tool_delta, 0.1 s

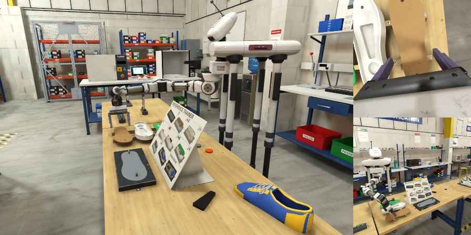R -373 440 1364, 18 89 -43, -93 0 -37, 104. Base. Camera 513, 0 28 96, 100 1 0

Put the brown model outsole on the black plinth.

R501500502500500500500 B500500500
